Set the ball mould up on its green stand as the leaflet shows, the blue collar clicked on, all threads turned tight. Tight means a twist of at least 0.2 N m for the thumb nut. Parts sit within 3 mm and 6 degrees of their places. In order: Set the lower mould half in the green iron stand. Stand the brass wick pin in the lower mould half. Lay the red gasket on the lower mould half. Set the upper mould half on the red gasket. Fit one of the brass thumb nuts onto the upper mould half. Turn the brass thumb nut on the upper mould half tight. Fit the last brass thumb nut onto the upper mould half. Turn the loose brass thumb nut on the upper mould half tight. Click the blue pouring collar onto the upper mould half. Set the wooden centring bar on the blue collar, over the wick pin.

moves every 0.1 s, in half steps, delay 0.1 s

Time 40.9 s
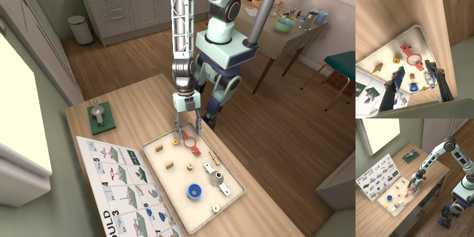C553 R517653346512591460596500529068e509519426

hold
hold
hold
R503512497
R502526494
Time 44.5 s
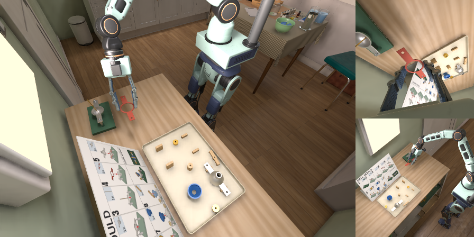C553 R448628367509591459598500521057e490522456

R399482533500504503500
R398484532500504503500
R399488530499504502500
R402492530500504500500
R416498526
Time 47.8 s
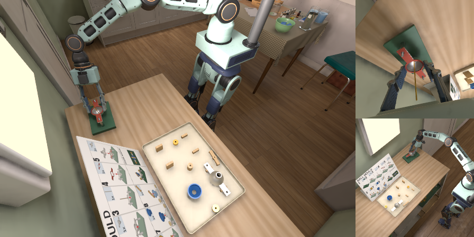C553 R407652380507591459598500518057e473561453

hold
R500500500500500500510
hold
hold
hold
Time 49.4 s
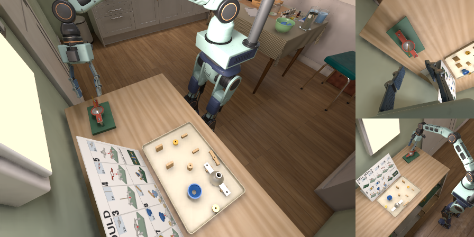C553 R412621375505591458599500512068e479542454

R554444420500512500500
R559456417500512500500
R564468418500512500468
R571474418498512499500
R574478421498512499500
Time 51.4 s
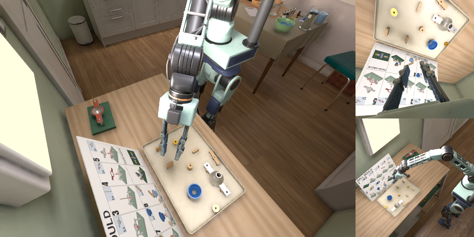C553 R501621308486591460594500467036e529518412

R600546487500512500500
R599548491500512500500
R599550494500510500500
R598554498500510500500
R594556503500508500500
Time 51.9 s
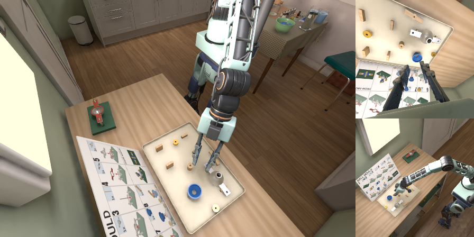C553 R527634305482590462590500457036e549520404

R583550504
R567544507502502501500
R545532506
R526522503
R510510501
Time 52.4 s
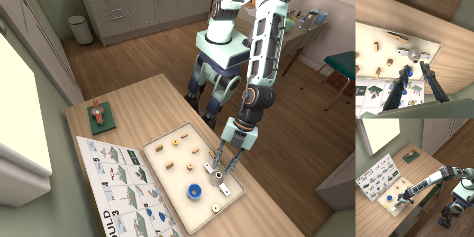C553 R545645306480591463589501454036e565526399

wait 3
R500500500
hold
hold
R498512496
R496524492498502499500
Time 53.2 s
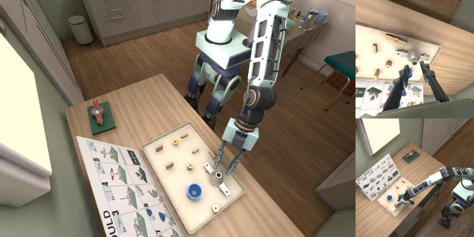C553 R546646306480591463589500454036e566526399

R495536488
R492538488
R493532489
R496522492
R498510496500500500500
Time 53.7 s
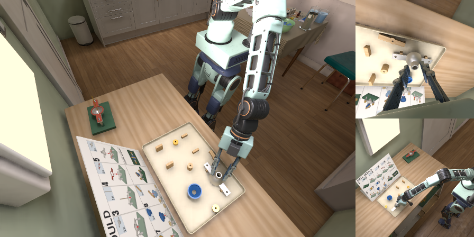C553 R545655303480591462588500453036e565533395

hold
R500500500
R500500500500500500464
hold
hold
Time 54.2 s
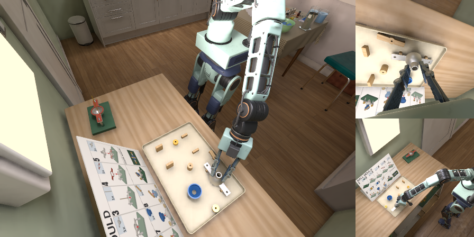C553 R544655302480591462588500453028e565534394

hold
hold
hold
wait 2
R500492500
R495482503
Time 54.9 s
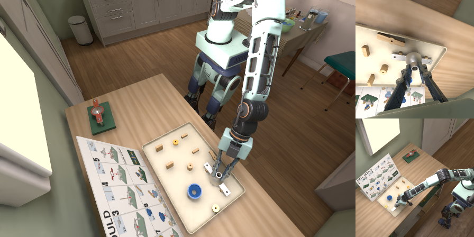C553 R544655302480591462588500453023e565534394

R477472515
R454468527
R430464540
R415460549501502498500
R411460551
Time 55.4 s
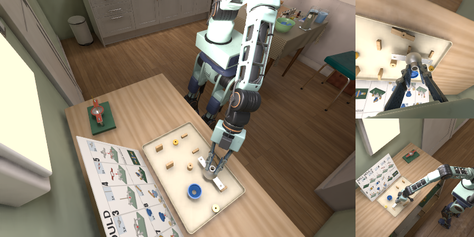C553 R535648308480590462588500453023e559526398

R408462551500504500500
R410466552
R408466554502504501500
R405464554
R408464554
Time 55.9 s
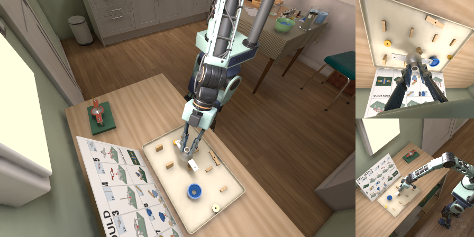C553 R511639322479590463587500451023e543515409

R408466554500504500500
R407466552
R408466551
R408466554501502498500
R408466554500504500500
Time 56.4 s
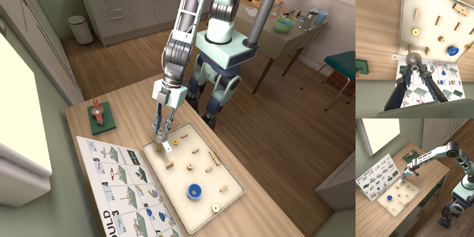C553 R486629337478591464586500449023e528509423

R407468552500504500500e451492553
R407468552500504500500e451496553
R405466554
R407468555500502500500
R408468551500504500500
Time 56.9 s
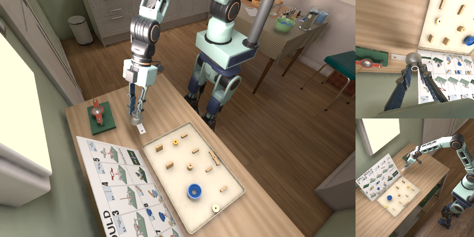C553 R461620352478591465584500446023e515507437

R405470554
R405470554499502502500
R405470554499504502500
R407470552
R408470554
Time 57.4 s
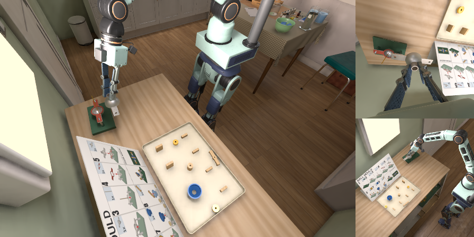C553 R436612367477591465583500444023e505509448

R410474552500502500500
R415476549
R431484539499502502500
R451492527
R470498517
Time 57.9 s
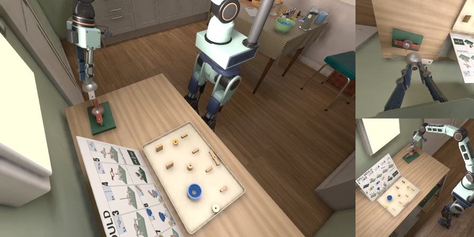C553 R413606380477591465582499443023e496515454

R486500507
hold
hold
hold
hold
hold
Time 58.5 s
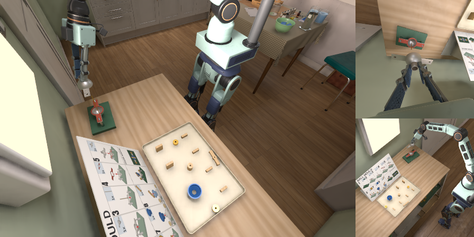C553 R409605382476591465582500442023e494517455

hold
R502512501
R500526503
R499542502
R499552502
R500558500
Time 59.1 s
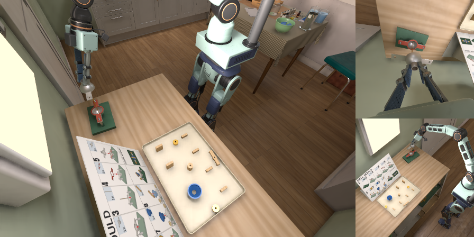C553 R409612382476591465582500443023e493519455

R502558501
R502556501
R500552500
R499540494
R497526487
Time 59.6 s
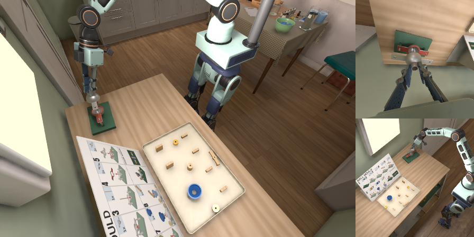C553 R409627382476591465582500443023e489524454

R497516485
R499510486
R498504493
hold
R500500500
